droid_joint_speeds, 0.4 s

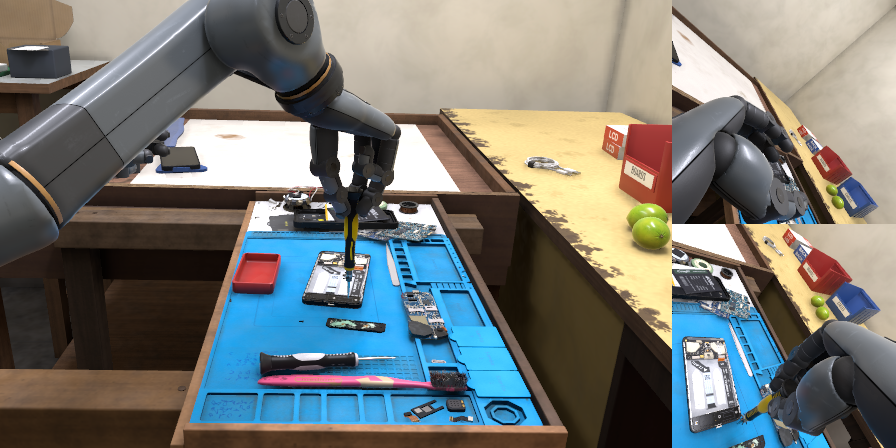R joints 48 29 -22 84 35 -77 16, 730 -172 135, 7 1 -100, 96 27 7, 4, tips 16 35 123, 24 56 125, 6 54 125, -14 43 56. L joints 121 15 -127 114 -145 100 60, 549 23 160, 89 -45 -2, -45 -89 -5, 43, tips 17 -17 124, 26 -76 125, 6 -76 125, -13 -40 67. Torso joints 496. Camera 451 -746 353, 39 85 -36, 91 -40 3

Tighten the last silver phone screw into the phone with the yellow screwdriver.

[0.40, 0.16, 0.19, -0.82, 1.59, -0.45, -2.47, 1.00, 0.000, 0.000, 0.000, 0.000, 0.000, 0.000, 0.000, 0.000, 0.000, 0.000, 0.000, 0.000, 0.00, 0.00, 0.00, 0.00, 0.00, 0.00, 0.00, 0.55, 0.000, 0.000, 0.000, 0.000, 0.000, 0.000, 0.000, 0.000, 0.000, 0.000, 0.000, 0.000, 0.000]
